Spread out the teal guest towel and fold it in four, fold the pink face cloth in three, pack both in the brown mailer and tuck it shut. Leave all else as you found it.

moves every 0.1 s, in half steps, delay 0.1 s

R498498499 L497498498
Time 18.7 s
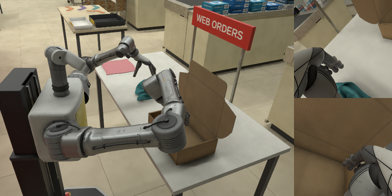C532 R537683494500600500600500507104t509490633i525612635m507613635r489613631e520630405 L501681610500600500400500493104t509510633i525388635m507387635r489387631e403676629

R497494498 L498494499
R497486498e502490501 L498484499e502486501
R498474496e502476501 L498472499e502472501
R500460497e502464501 L497460498e500460500
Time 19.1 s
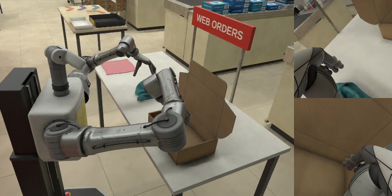C532 R537681494500600500600500507104t509490633i525612635m507613635r489613631e520627405 L501678610500600500400500493104t509510633i525388635m507387635r489387631e403673629

R497450498e500456503 L497450498e502454501
R498444499e499452502 L498442496e506448502
R498448499e499454502 L498446496e504452501
R500454497e500458503 L498454499e502456501
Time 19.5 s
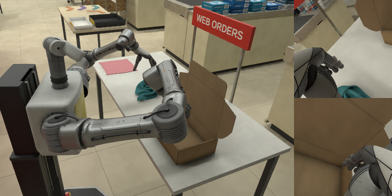C532 R537670494500600500600500507104t509490633i525612635m507613635r489613631e520617405 L501668610500600500400500493104t509510633i525388635m507387635r489387631e403664629

R497456498e502460501 L498456499e500456500
R497456498e502460501 L497456498e500456500
R497454498e500458503 L497454498e502454501
R497458498e500460503 L497456498e502458501
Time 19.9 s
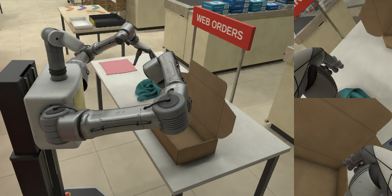C532 R537661494500600500600500507104t509490633i525612635m507613635r489613631e520608405 L501659610500600500400500493104t509510633i525388635m507387635r489387631e403655629

R498460499e502464501 L498460499e503460500
R498458499e502462501 L500456497e503458500
R500458497e502460501 L498456496e502458501
R498456496e502460501 L497456498e500456500
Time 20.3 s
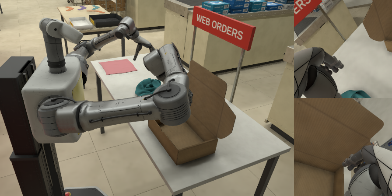C532 R537653494500600500600500507104t509490633i525612635m507613635r489613631e520600405 L501650610500600500400500493104t509510633i525388635m507387635r489387631e403646629

R497454498e502458501 L497454498e500456500
R497454498e500456503 L497454498e500454500
R497462498e500462503 L497460498e500460500
R497472498e503470502 L498472499e498468499
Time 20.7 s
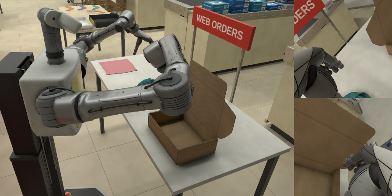C532 R537644494500600500600500507104t509490633i525612635m507613635r489613631e520591405 L501642610500600500400500493104t509510633i525388635m507387635r489387631e403637629

R498486499 L500484497
hold
L497498498
hold
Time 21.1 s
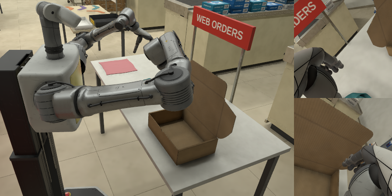C532 R537643494500600500600500507104t509490633i525612635m507613635r489613631e520589405 L501640610500600500400500493104t509510633i525388635m507387635r489387631e403635629

hold
hold
B500503501
B499509504
B498516507
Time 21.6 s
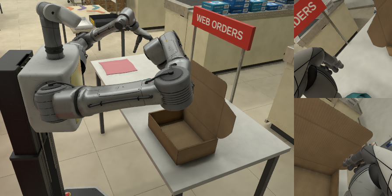C532 R537643495500600500600500508104t509490633i525612635m507613635r489613631e521589407 L501640610500600500400500493104t509510633i525388635m507387635r489387631e402635630

B496524510
B495532513
B495539517
B494544520
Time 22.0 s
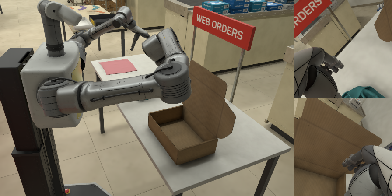C532 R533643510500600500599500511104t509490633i525612635m507613635r489613631e520589424 L494640624500600500401500489104t509510633i525388635m507387635r489387631e393636642

R498498499 B493550522
B492555523
B491559525
B490562527
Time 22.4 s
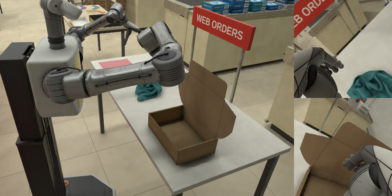C532 R526643539500600500599500517104t509490633i525612635m507613635r489613631e518589454 L479640651500600500401500483104t509510633i525388635m507387635r489387631e377636663

B490565528
B490566528
B490566529
B490566529
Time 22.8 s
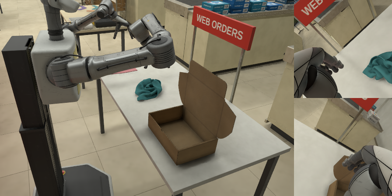C532 R514643575500600500597500525104t509490633i525612635m507613635r489613631e513589489 L458640683500600500403500475104t509510633i525388635m507387635r489387631e355636687

B491565528
B491562527
B491559526
B492556524
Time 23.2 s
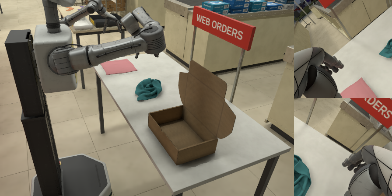C532 R499643610500600500595500533104t509490633i525612635m507613635r489613631e505589523 L435640713500600500405500467104t509510633i525388635m507387635r489387631e333635708

B493551522
B493545519
B494538516
B496532514
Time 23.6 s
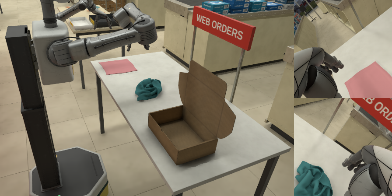C532 R486643636500600500592500538104t509490633i525612635m507613635r489613631e498589548 L416640735500600500408500462104t509510633i525388635m507387635r489387631e315635723

B497525511
B498517507
B499509504
hold
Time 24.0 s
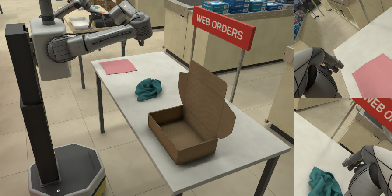C532 R480643647500600499591500541104t509490633i525612635m507613635r489613631e495589558 L406640744500600500409500459104t509510633i525388635m507387635r489387631e308635728

hold
hold
hold
hold
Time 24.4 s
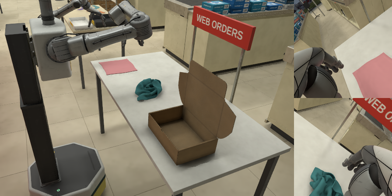C532 R480643647500600500591500541104t509490633i525612635m507613635r489613631e495589558 L406640744500600500409500459104t509510633i525388635m507387635r489387631e308635728

hold
hold
hold
hold
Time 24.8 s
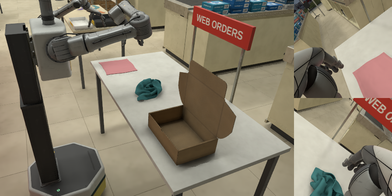C532 R479643648500600500591500541104t509490633i525612635m507613635r489613631e495589558 L406640744500600500409500459104t509510633i525388635m507387635r489387631e308635728

R496500499502500504500
R484506505505502509500
R470514509511502521500e503520502
R455520516517504533500e506526495
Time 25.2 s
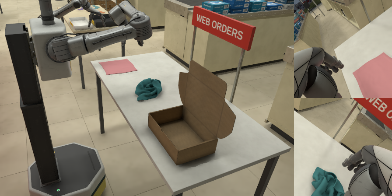C532 R477644648495600502591503540104t509490633i525612635m507613635r489613631e495591558 L406640744500600500409500459104t509510633i525388635m507387635r489387631e308635728

R442520523524510547500e510538490
R427516529529514560500e513550487
R416506533531520575500e513560487
R409488538534526587500e513568480
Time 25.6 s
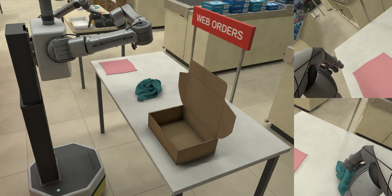C532 R463647655462590520588530536104t509490633i525612635m506613635r489613631e497600556 L406640744500600500409500459104t509510633i525388635m507387635r489387631e308635728

R413466544536534601500e510580480
R426440546534544615500e510590475
R452414546532552629500e506598466
R491394544529560639500e501606463
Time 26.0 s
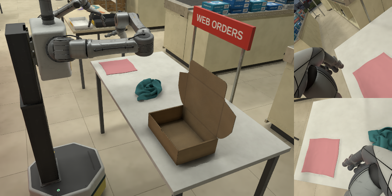C532 R445637666423537552556578528104t509490633i525612635m506613635r489613631e499616551 L406640744500600500409500459104t509510633i525388635m507387635r489387631e308635728

R543384539525564651500e495608461
R596390529520566660500e490612454
R640406515516566665500e482612461
R662434504514560668500e477608467
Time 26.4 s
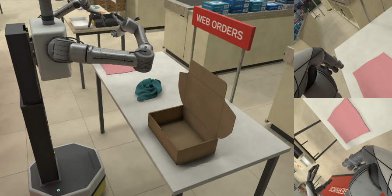C532 R458611675461458582472590534104t509490633i525612635m506613635r489613631e498635543 L406640744500600500409500459104t509510633i525388635m507387635r489387631e308635728

R658464496515552663500
R642494494514546658500
R621522490513540652500
R607554487512538648500
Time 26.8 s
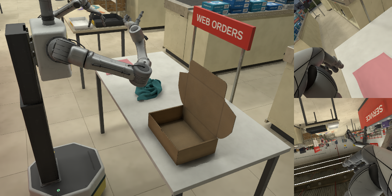C532 R492605676548458577421518559104t509490633i525612635m506613635r489613631e493651542 L406640744500600500409500459104t509510633i525388635m507387635r489387631e308636728

R599588483508540643500
R595620475503542636500
R591646464497546627500e473552509
R582666450494552619500e475546503
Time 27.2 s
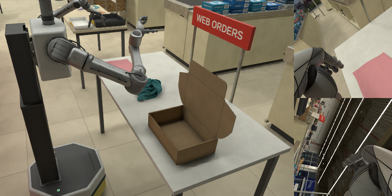C532 R514628672578524558459450576104t509490633i525612635m506613635r489613631e487662543 L406640744500600500409500459104t509510633i525388635m507387635r489387631e308635728

R567676436488554610500e476542499
R542678429484554602500e475540496
R518668425484552592500e477534497
R499650426483548581500e480530497
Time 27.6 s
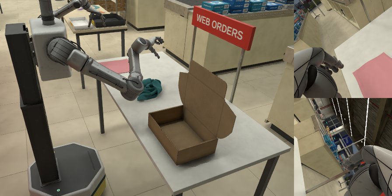C532 R526666658552581528530452583104t509490633i525612635m506613635r489613631e482671542 L406640744500600500409500459104t509510633i525388635m507387635r489387631e308635728

R486628431480542568500e482526497
R478604437481536556500e487520500
R475582448484530546500e489514501
R476562459486522535500
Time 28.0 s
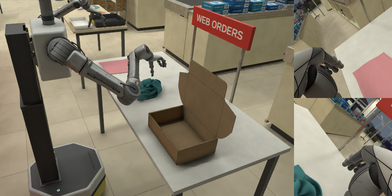C532 R522692644515599507567484572104t509490633i525612635m506613635r489613631e479676540 L406640744500600500409500459104t509510633i525388635m507387635r489387631e308635728

R481540470489516524500
R488522480492510514500
hold
R498500496499500502500
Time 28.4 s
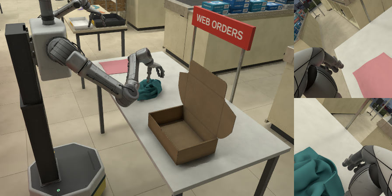C532 R518700639500600500576500566104t509490633i525612635m506613635r489613631e478677540 L406640744500600500409500459104t509510633i525388635m507387635r489387631e308635728

hold
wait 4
R498496496
hold
hold
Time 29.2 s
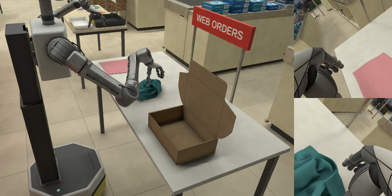C532 R518700639500600500575500566104t509490633i525612635m506613635r489613631e478677540 L406640744500600500409500459104t509510633i525388635m507387635r489387631e308635728

hold
Rt500503501i500497501m500496500r500496500 L510504490t500497501i500503501m500503500r500504500
Rt501507501i500493501m500493500r500493500 L523514480t501493501i500507501m500507500r500507500
Rt501509500i500490500m500490500r500491500 L546528467500498500500t502490500i500510500m500510500r500510500
Rt502510500i500490499m500490500r500490500 L564538453t502490500i500510500m500511500r500510500
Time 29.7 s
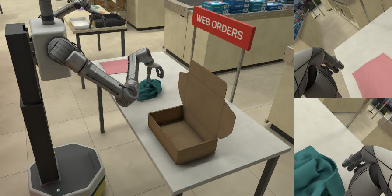C532 R518700639500600500575500566095t509495634i525606636m506607635r489608631e478677540 L410642742500600500409499459095t510505634i525394636m506392635r489392631e310634730

Rt502509500i500491499m500490500r500490500 L577546446500496500500t501491499i500509499m500511500r500510500
Rt502510500i500491500m500490500r500489500 L580548443t501491500i500509500m500511500r500510500
Rt502510500i500490500m500489500r500489500 L583550443t502490500i500510500m500510500r500511500e568474527
Rt502510500i500490500m500489500r500489500 L583550443500498497500t502490500i500510500m500510500r500511500e583504527
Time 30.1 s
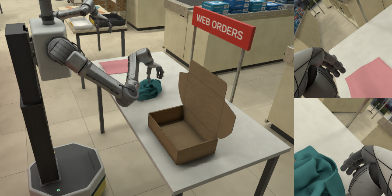C532 R518700639500600500575500566070t512508634i525594635m506594635r489594631e478677540 L426652732498600500410498457070t512492634i525406635m506407635r489406631e320625735

Rt501509500i500495500m500495500r500495500 L584550444500496497500t501496500i500504500m500505500r500505500e601544523
Rt501503500i500495500m500495500r500495500 L585550442500496497500t501497500i500504500m500505500r500504500e612574516
Rt500503500 L585550439t501497500i500503500
Rt500507499i500494499m500497499r500498500 L585550439498498499500t500496500m500501500
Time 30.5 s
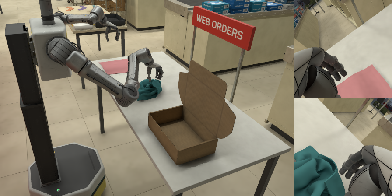C532 R518700639500600500575500566053t513516634i525585635m506585635r489585631e478677540 L443663721498600500411498455055t513485634i525414636m506415635r489414631e342637739

Rt500500501i500499500m500499500 L584550441t501482498i499510499m500505499r500501500
Rt500503500i500498500m500499500 L584550441500496500500t500499500i500501500m500501500
Rt500498500i500502500m500500501 L582550440
Ri500501500 L583550443501496498500
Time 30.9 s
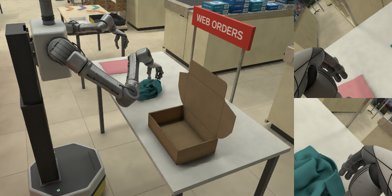C532 R518700639500600500575500566047t513519634i525582635m506583635r489584631e478677540 L461674709497600499412497453042t514477633i524419635m506418635r489415631e365651735

L583550443m500499500
R500498497 L583550443501498498500
L583552443500498500500
L583552443500496500500
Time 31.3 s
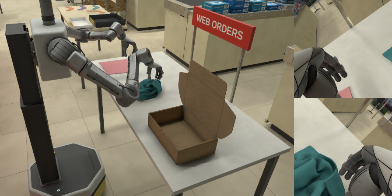C532 R518700639500600500575500566049t513518634i525583635m506583636r489584631e478677540 L478685698497600499413497451049t513482634i525417636m506417635r489415631e384660726

L583550443
L583550443500496497500
L581552444e574520441
L581552444501498498500
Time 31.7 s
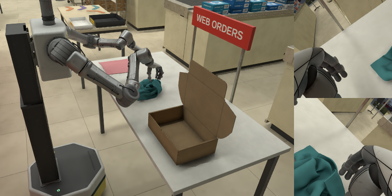C532 R518700638500600500575500566049t513518634i525583635m506583636r489584631e478677540 L496696687497600498414496449049t513482634i525417636m506417635r489415631e400666714

L579548447501496498500
R497500498 L574546451
L554534463
L533522477
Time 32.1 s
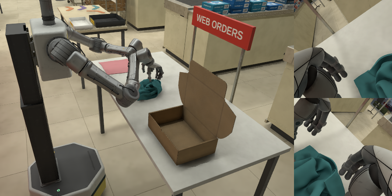C532 R518700638500600500575500566049t513518634i525583635m506583636r489584631e478677540 L512706676496600499415496447049t513482634i525417636m506417635r489415631e413668702

L515510491
hold
L497498500498498499500
L497498500
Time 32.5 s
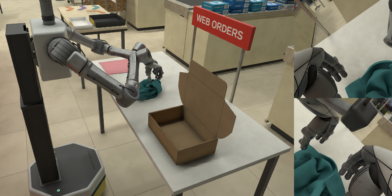C532 R518700638500600500575500566049t513518634i525583635m506583636r489584631e478677540 L515708674497600499415497447049t513482634i525417636m506417635r489415631e415668700

hold
hold
L497496500
R497498500
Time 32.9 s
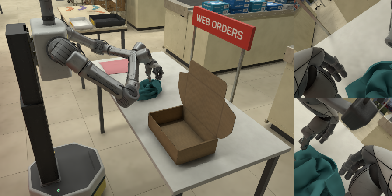C532 R518700638500600500575500566049t513518634i525583635m506583636r489584631e478677540 L515708674497600498415497447049t513482634i525417636m506417635r489415631e415669700

hold
hold
hold
R503508502 L502510501
R506522505 L505524504500502500500
